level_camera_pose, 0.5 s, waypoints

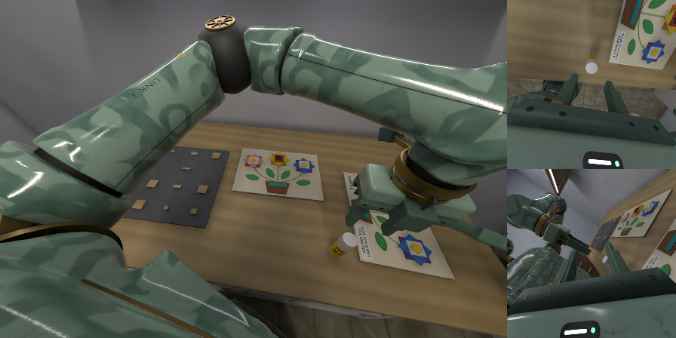R 356 277 110, -85 0 52, 37 70 61, 50. L 206 293 128, 1 100 0, 96 -1 -28, 50. Base. Head 32 49. Camera 483, 0 75 66, 100 0 0
R589569277415500552537570561050 L551573282501600500596499472050 B500500500 E500500

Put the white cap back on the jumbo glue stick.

done
